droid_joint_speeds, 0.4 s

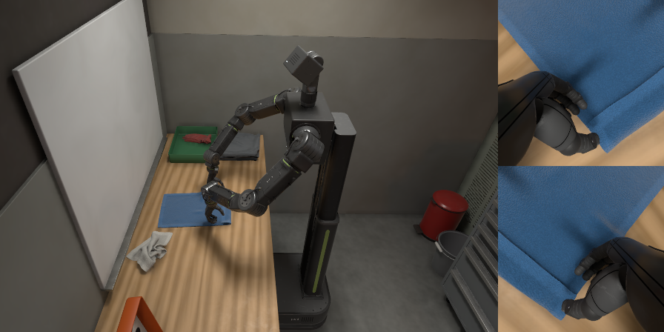R joints 59 31 -103 69 77 -53 39, 449 -168 52, -63 1 -78, 77 12 -62, 35, tips 12 16 105, 17 63 105, 3 64 105, -11 63 102, -23 64 92. L joints 40 17 -71 68 49 -71 51, 436 47 52, -62 -10 -78, -79 1 62, 34, tips 12 -16 104, 17 -62 105, 3 -63 105, -10 -63 102, -23 -65 92. Torso joints 917. Base. Camera 310 1260 1254, -1 -81 -59, -100 0 2

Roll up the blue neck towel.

[-0.04, 0.27, -0.08, 0.69, -1.11, 0.22, 0.92, 0.57, 0.000, 0.000, 0.000, 0.000, 0.000, 0.000, 0.000, 0.000, 0.000, 0.000, 0.000, 0.000, 0.000, 0.000, 0.000, -0.15, 0.17, -0.13, 0.58, -0.70, 0.09, 0.51, 0.58, 0.000, 0.000, 0.000, 0.000, 0.000, 0.000, 0.000, 0.004, 0.000, 0.000, 0.000, 0.000, 0.000, 0.000, 0.000, 0.000, 0.000, 0.000, 0.000]
